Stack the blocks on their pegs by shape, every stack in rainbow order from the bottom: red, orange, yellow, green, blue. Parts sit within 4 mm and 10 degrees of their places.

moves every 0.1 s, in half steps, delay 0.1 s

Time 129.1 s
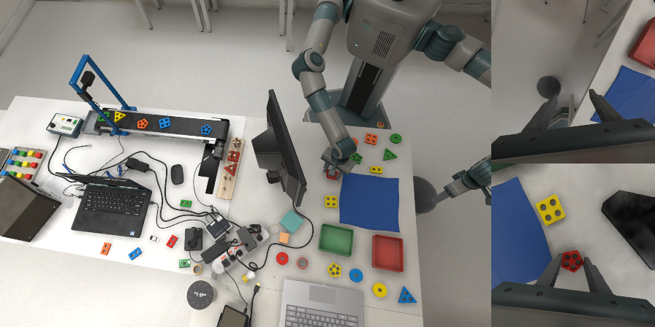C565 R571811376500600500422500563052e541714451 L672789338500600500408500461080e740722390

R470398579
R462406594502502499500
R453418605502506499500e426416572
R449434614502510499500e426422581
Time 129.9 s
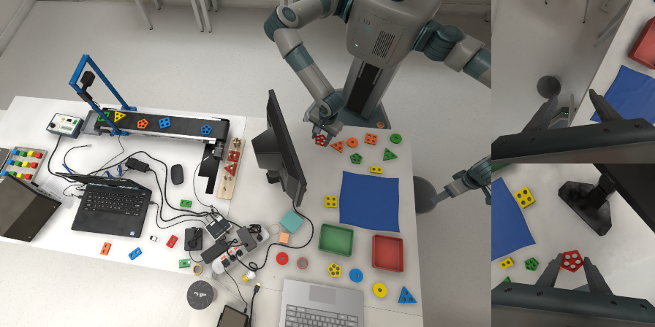C565 R557784407500600499427501568052e515684475 L672789338500600500408500461080e740722390

R433490626502518499500e434474597
R429494624503520501500e438476601
R426492621503520501500e441480607
R418492616502522499500e442488613
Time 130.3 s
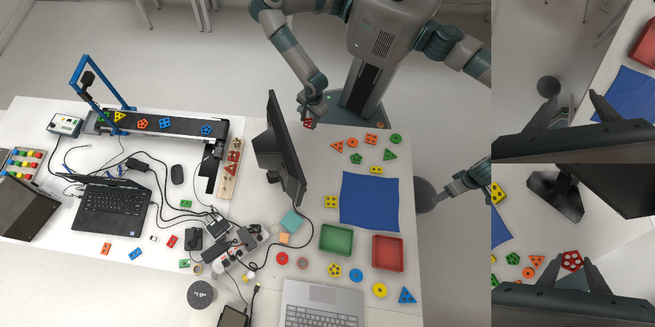C565 R546782429500600499435501576052e503678493 L672789338500600500408500461080e740722390

R411490610502524499500e444492618
R403488603502524499500e440514623
R397486595503526501500e439534626
R388484581502526499500e450536620
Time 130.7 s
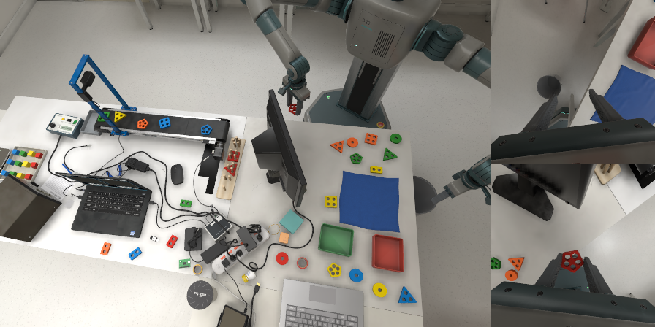C565 R530781447501600500446501584052e492677515 L672789338500600500408500461080e740722390

R380482570502528499500e456544615
R373480549503528501500e464546595
R369482528503528501500e474542570
R367486501501530502500e486528531
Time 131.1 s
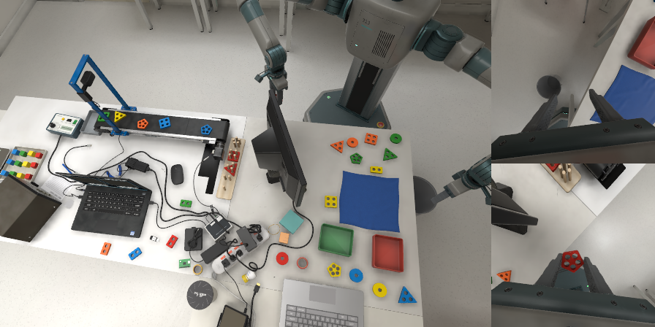C565 R510778459502600500460501592052e483684536 L672789338500600500408500461080e740722390

R370490475501530502500e494518496
R378494446501530502500e499514458
R390498425501528502500e504514427
R399506407499528503500e509518404
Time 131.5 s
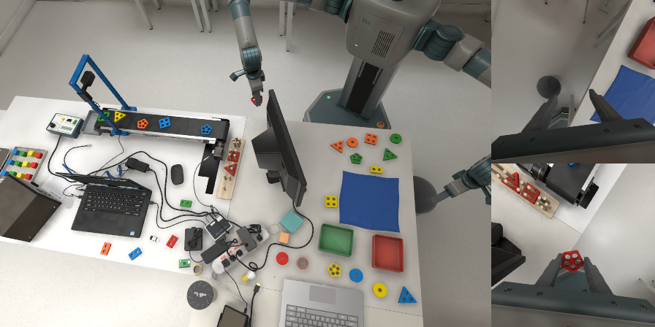C565 R487776456502600501477500597052e481689538 L672789338500600500408500461080e740722390

R410516397499526503500e514528391
R421532394497524504500e517540380
R432548393497522504500e522556376
R446562399497518504500e526562380
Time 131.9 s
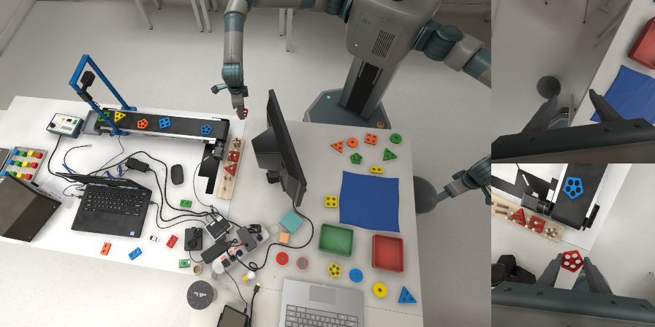C565 R471779440503600501494499600052e483693521 L672789338500600500408500461080e740722390

R461572410499514503500
R476570429
R488562448
R496548469
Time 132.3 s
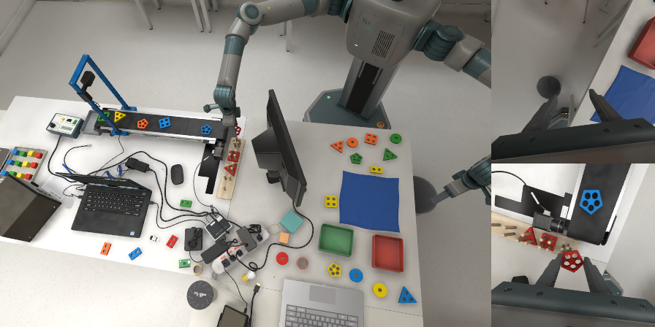C565 R463790424502600502503498600052e487704502 L672789338500600500408500461080e740722390

R499534485496500502500
R500518496
hold
hold
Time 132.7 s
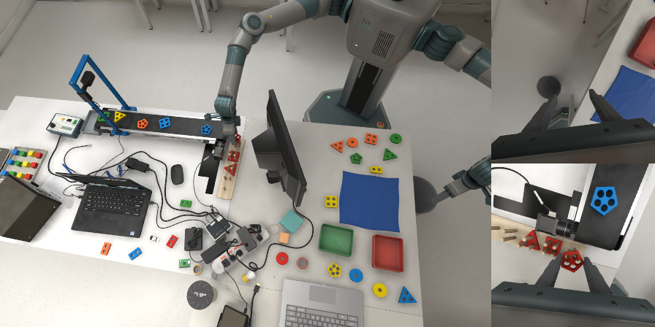C565 R462797420501600500503499600052e489709498 L672789338500600500408500461080e741722390

hold
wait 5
R503500505499500498500
R504502507498500496500
R504504507
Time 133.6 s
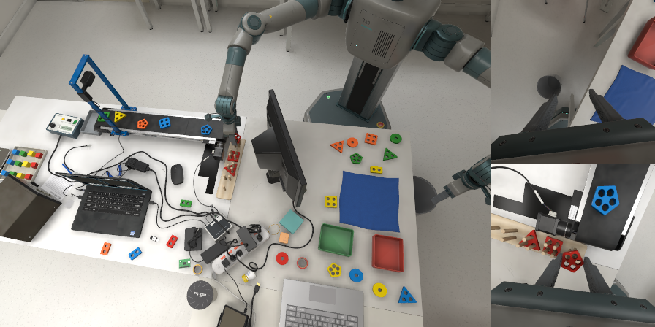C565 R462797419501600500503500600052e489709498 L672789338500600500408500461080e741722390

R503508505
R502510504
R502512504
R500512504
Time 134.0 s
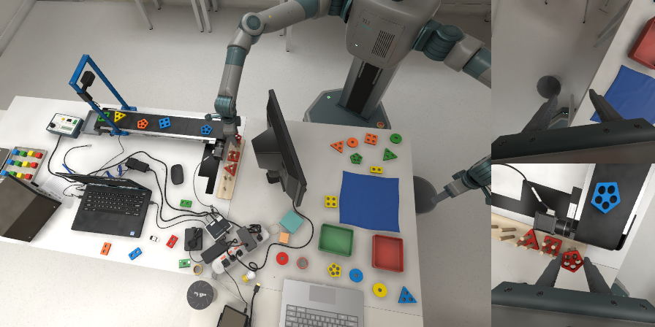C565 R463799420503600500503500600052e488710498 L672789338500600500408500461080e741722390

R500512504
R499514503
R501514502
R501514502
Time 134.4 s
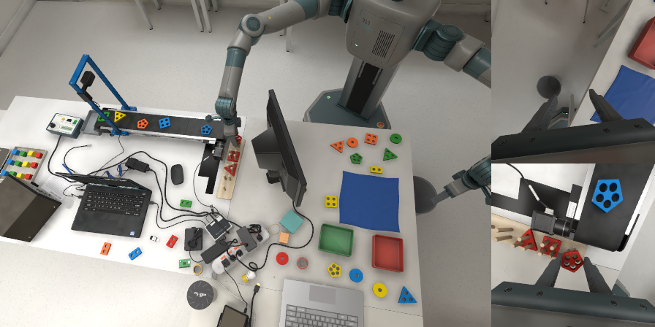C565 R463801420503600500503500600052e488712498 L672789338500600500408500461080e741722390

R501512502
R499512503
R499512503
R502512504
